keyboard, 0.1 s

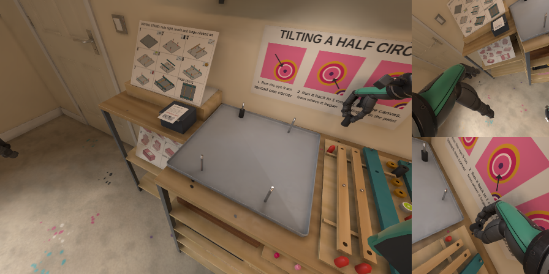R 514 343 488, 1 100 0, -8 0 100, 16, tips 15 31 124, 24 62 125, 6 63 125, -10 43 56, -22 42 51. L -405 273 178, 1 100 0, -11 0 -99, 96, tips 15 12 123, 21 -106 124, 4 -106 125, -13 -107 122, -28 -104 102. Base. Head -15 38. Camera 490, 2 68 73, 100 -2 0

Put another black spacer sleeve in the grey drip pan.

R> a21 w10 q2 x15
